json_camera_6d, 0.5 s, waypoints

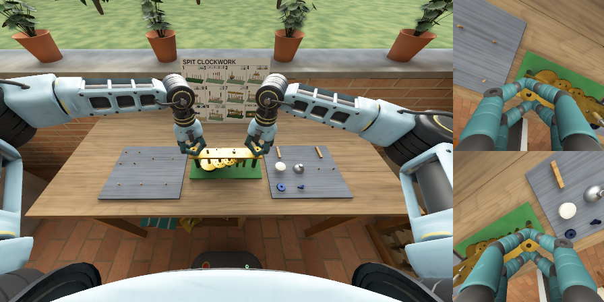R 111 -7 541, 0 62 79, 87 39 -30, 0, tips 20 -1 129, 19 5 131, -19 5 132, -19 -2 128. L -119 -5 540, -1 62 79, 92 -31 25, 0, tips 20 0 127, 19 -7 132, -19 1 127, -19 7 131. Base. Head 0 52. Camera 552, 0 -61 -79
{"right": {"position": [0.111, -0.007, 0.541], "rotation": [0.491, -0.687, 0.536, 0.871, 0.387, -0.303], "gripper": 0.000, "thumb": [0.020, -0.001, 0.129], "index": [0.019, 0.005, 0.131], "middle": [-0.019, 0.005, 0.132], "ring": [-0.019, -0.002, 0.128]}, "left": {"position": [-0.119, -0.005, 0.540], "rotation": [-0.399, -0.723, 0.563, 0.917, -0.311, 0.250], "gripper": 0.000, "thumb": [0.020, 0.000, 0.127], "index": [0.019, -0.007, 0.132], "middle": [-0.019, 0.001, 0.127], "ring": [-0.019, 0.007, 0.131]}, "base": [0.000, 0.000, 0.000], "head": [0.001, 0.907]}

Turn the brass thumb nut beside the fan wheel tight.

{"right": {"position": [0.111, -0.007, 0.541], "rotation": [0.995, 0.080, -0.066, -0.103, 0.786, -0.609], "gripper": 0.000, "thumb": [0.019, 0.022, 0.113], "index": [0.019, -0.031, 0.101], "middle": [-0.019, -0.033, 0.101], "ring": [-0.019, 0.029, 0.104]}, "left": {"position": [-0.118, -0.006, 0.541], "rotation": [0.694, -0.566, 0.444, 0.720, 0.548, -0.427], "gripper": 0.000, "thumb": [0.018, -0.018, 0.115], "index": [0.019, 0.032, 0.100], "middle": [-0.019, 0.030, 0.103], "ring": [-0.019, -0.029, 0.102]}, "base": [0.000, 0.000, 0.000], "head": [0.000, 0.907]}
